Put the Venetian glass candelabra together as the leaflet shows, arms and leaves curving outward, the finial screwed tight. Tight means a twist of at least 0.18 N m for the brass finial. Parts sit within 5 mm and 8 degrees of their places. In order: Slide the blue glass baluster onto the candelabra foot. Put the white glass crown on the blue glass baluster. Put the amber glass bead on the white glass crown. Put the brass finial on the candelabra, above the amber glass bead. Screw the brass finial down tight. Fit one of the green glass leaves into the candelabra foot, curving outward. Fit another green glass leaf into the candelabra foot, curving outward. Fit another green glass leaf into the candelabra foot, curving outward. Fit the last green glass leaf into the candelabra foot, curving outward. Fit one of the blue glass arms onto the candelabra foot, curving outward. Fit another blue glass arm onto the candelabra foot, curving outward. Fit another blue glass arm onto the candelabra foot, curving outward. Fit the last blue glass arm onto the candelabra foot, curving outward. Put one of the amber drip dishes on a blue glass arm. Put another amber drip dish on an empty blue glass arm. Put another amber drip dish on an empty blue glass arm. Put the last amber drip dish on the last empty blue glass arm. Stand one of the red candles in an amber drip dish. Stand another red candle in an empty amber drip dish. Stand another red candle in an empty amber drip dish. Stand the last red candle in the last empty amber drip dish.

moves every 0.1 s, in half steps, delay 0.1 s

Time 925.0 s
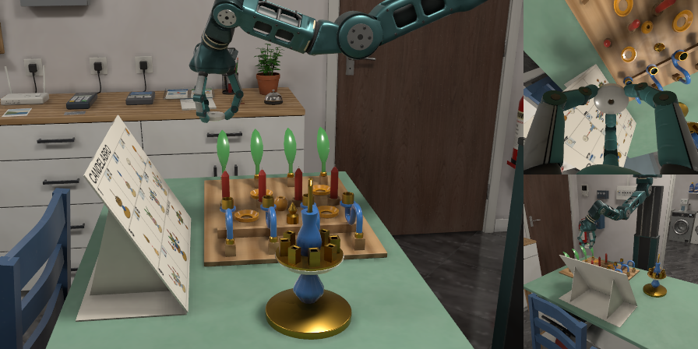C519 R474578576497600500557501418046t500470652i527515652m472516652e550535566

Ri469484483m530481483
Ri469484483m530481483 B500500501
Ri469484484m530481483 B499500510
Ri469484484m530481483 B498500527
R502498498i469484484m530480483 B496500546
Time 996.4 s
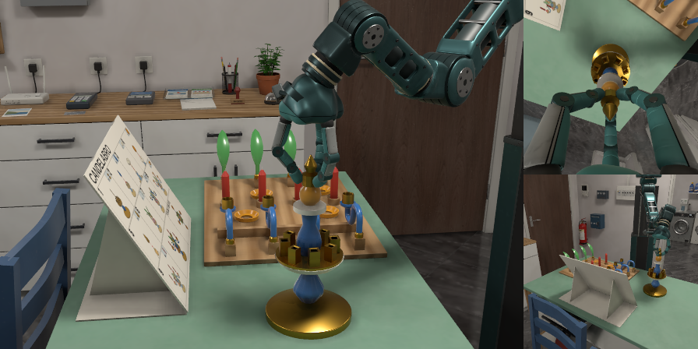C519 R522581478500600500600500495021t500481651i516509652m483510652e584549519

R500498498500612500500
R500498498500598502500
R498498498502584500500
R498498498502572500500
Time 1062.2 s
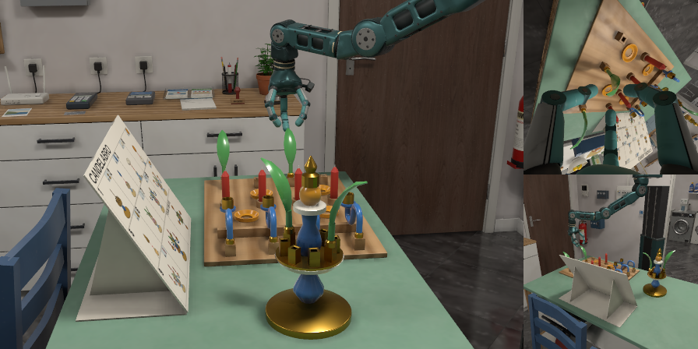C519 R518602650505586449509448415045t500469652i527515652m473516653e570542626

hold
R501512487
R503526475500502498500
R505532466
R503530469
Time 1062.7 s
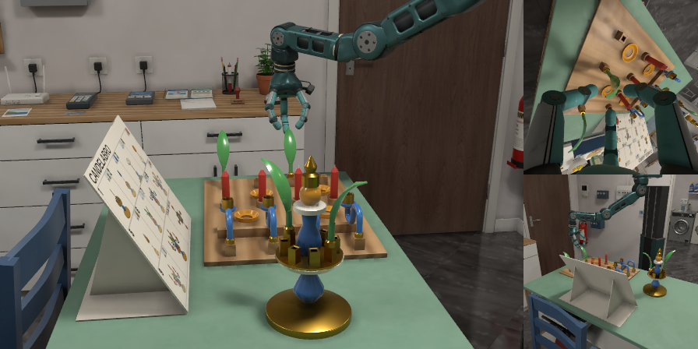C519 R518605647505586448509448415045t500469652i527515652m473516653e571545624

R505530468
R504526470
R503522477
R501516485
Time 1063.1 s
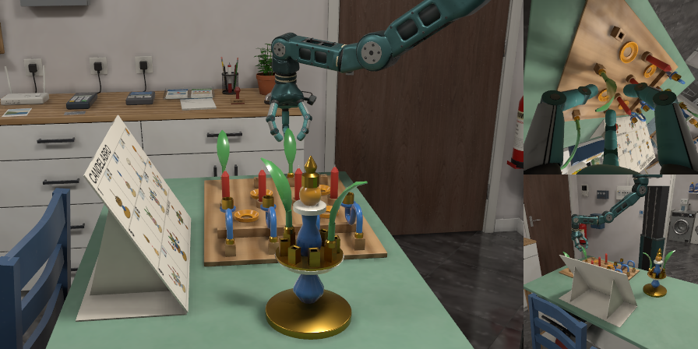C519 R519610641505586449508448415045t500469652i527515652m473516653e573550620

R500508492
hold
hold
hold
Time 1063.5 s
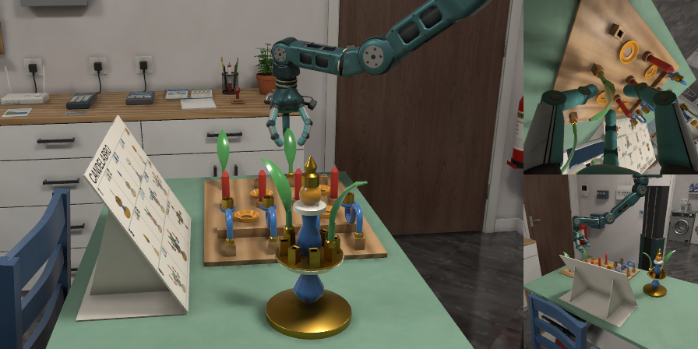C519 R519613639505586448508448415045t500469652i527515652m473516653e573552618

Rt500504500i496498500m504497500
hold
Rt500504500
Rt500504500i496498500m505497500
Rt500504500i496498500
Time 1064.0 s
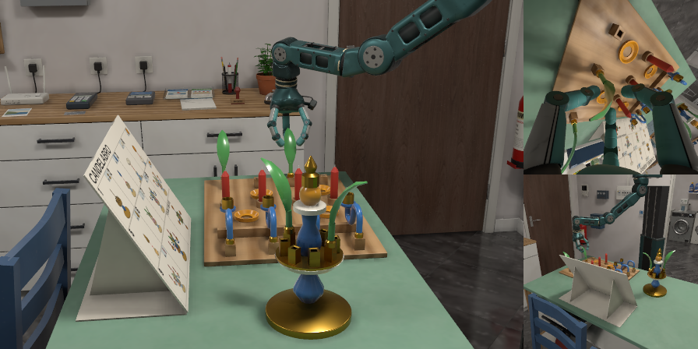C519 R519613639505586448508448415037t500473652i523513652m477513653e573552618

Rt500504500i496498500m504497500
Rt500504500i496498500m505497500
Rt500504500i496498500m505497500
Rt500504500i496498500m505497500
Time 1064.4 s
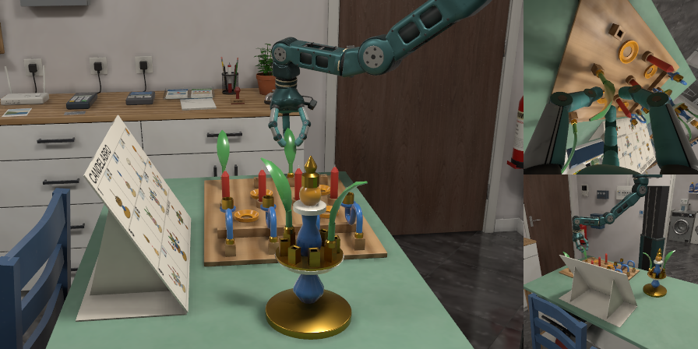C519 R519612639505586448508448415026t500478652i519511652m482510653e573552618

Rt500504500i496498500m505497499
Rt500504500i496498500m505497499
Rt500504500i496498500m505497500
Rt500504500i496498500
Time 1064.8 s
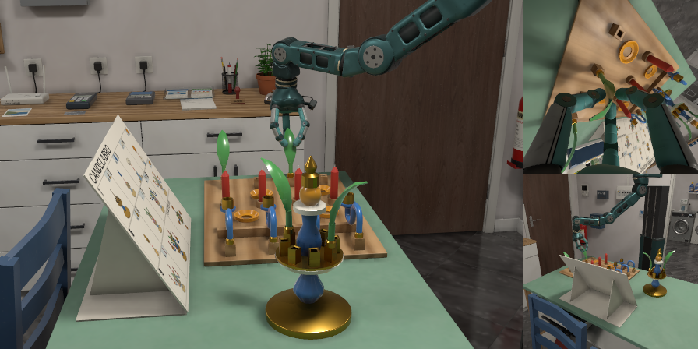C519 R519612639505586448508448415016t500483652i515509652m488507652e573552618

Rt500504500i496498500m504498500
Rt500500501i496498500m500500499
Rt500499500i498499500
Rt500509495i489494493m512493493
R500500500t500520489i479488485m523486485
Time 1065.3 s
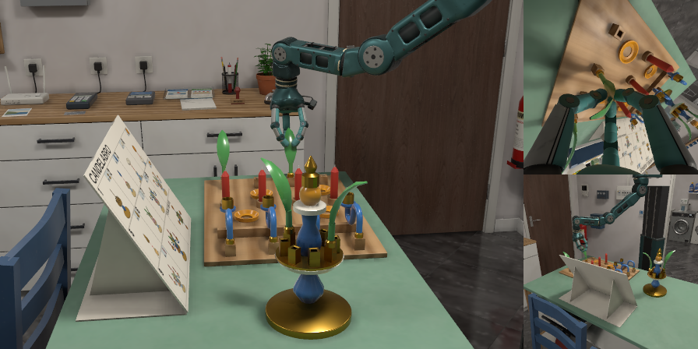C519 R519612639505586448508448415011t500484653i511507653m489506652e573552618

Rt500526484i472484477m530483477
Rt500526484i476486480m526485479
R500490500i477486482
R500472500i478486482m524485480
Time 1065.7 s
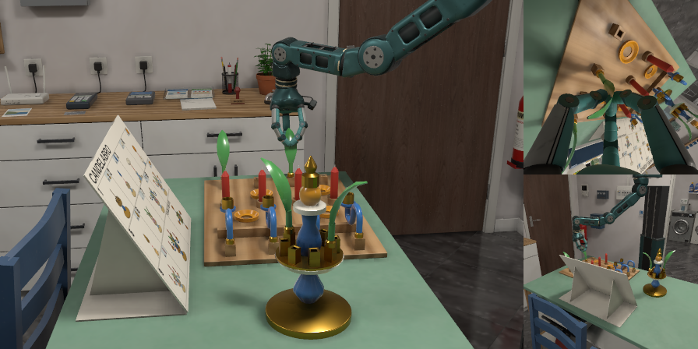C519 R519613639505586448508448415003t500486652i507504650m494503650e573552618

R500460502t500525485i478486482m524485480
R502456502i478486482m524485480
R504460507502506500500i478486482m523485480
R503466516504516499500t500526484i479485482m523484480
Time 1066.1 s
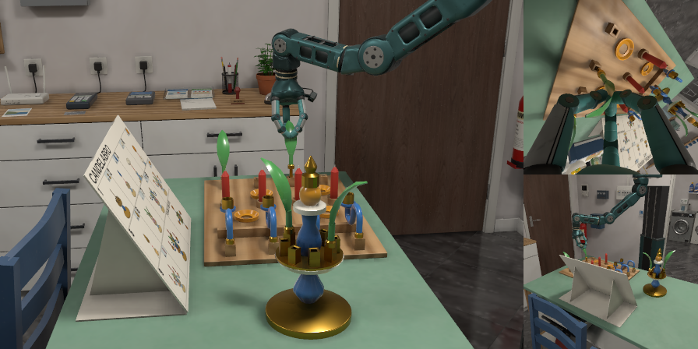C519 R519606639505586449508448415002t500486652i507504650m495503650e573552618

R500472520504526501500i479485482m523484480
R493474522503534503500i479485482m523484480
R487478517501538504500i479485483m523484481
R481480515499538504500i480485483m522483480
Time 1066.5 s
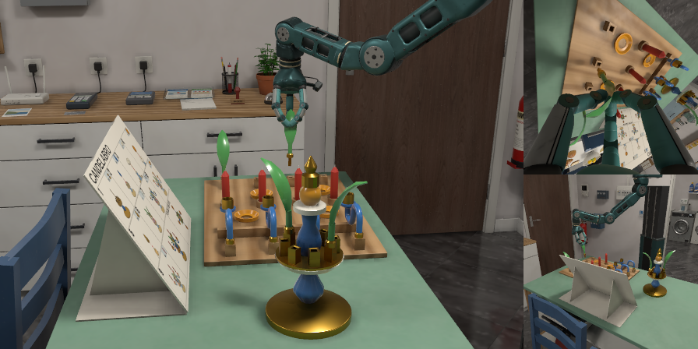C519 R519600643496587451494451413002t500486652i507504650m495503650e574552620

R476482513499538506500i480484483m522483480
R474484514499540506500i480484483m522483480
R474484514499540506500i480484483m522483480
R477484515499538504500i480484483m522483480
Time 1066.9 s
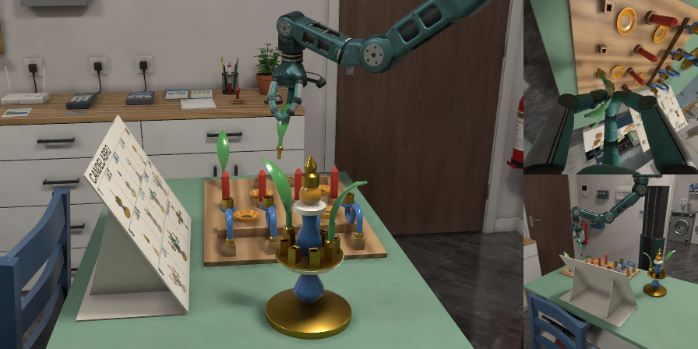C519 R514596646479586454472450418002t500486652i507504650m495503650e574551621

R477484517499538506500i481484484m522482481
R476486520499540506500i481484484m521482481
R476486520499540506500i481483484m521482481
R476486520497540505500i481483484m521482481
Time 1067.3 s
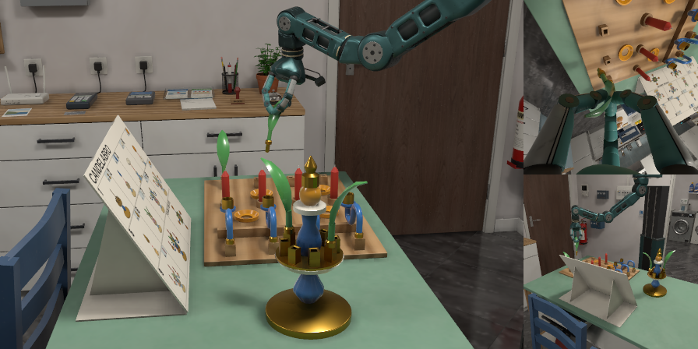C519 R508593650463585462453448429002t500486652i507504650m495503650e574550622

R478486521497538507500t500526483i481483484m521482481
R479484523499538506500i482483484m521482481
R481486525499540506500i482483484m521482481
R481486525499540504500i482483485m521482481
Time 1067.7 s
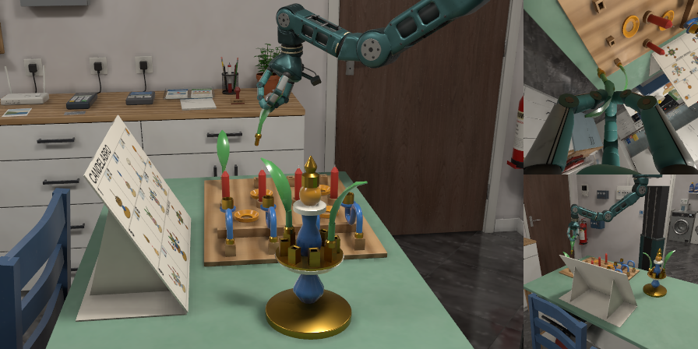C519 R503590654451583473437445445002t500486652i507504650m495503650e573548623

R483488524497538505500i482483485m520481481
R485486526497538507500i483483485m520481481
R488486527497540507500i483483485m520481481
R488486527499540504500i483483485m520481481
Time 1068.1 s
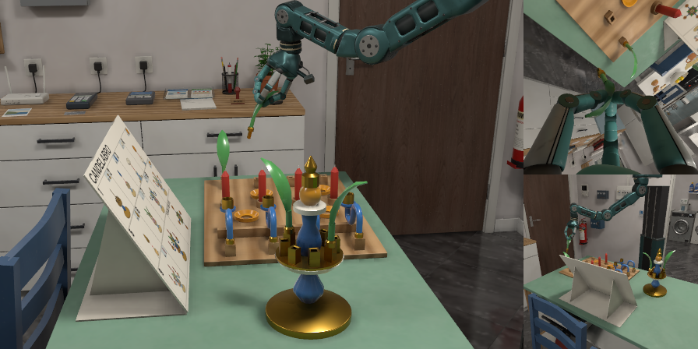C519 R500587660442580487427442465002t500486652i507504650m495503650e572546624

R490486527499540504500i483483485m520481481
R492488526499538504500i483483485m520481481
R494488528497538505500t500527483i484483485m520481481
R494488528497540505500i484483486m519481482
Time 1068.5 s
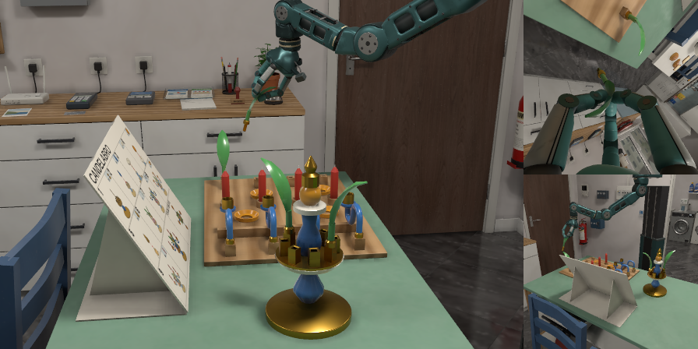C519 R497585666438578504422439487002t500486652i507504650m495503650e571545625

R498488527497540505500i484483486m519481482
R500488527499540504500i484483486m519481482
R502488526499540504500i485483486m519481482
R502488526499538504500i485482486m519481482
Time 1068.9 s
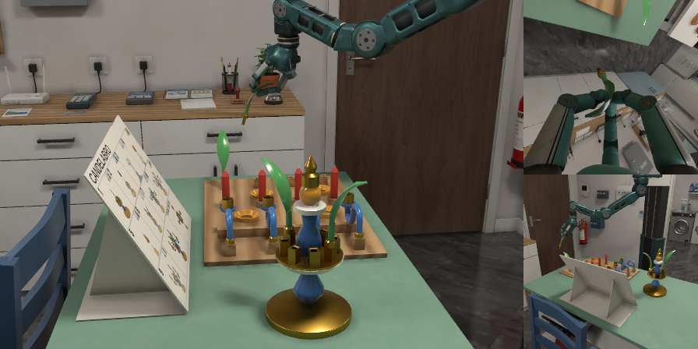C519 R497582673439577520424436511002t500486652i507504650m495503650e570543625

R504490526497538503500i485482486m519480482
R506490525497540503500i485482486m519480482
R509490523497540503500t500527482i486482487m518480482
R511490522499540504500i486482487m518480482
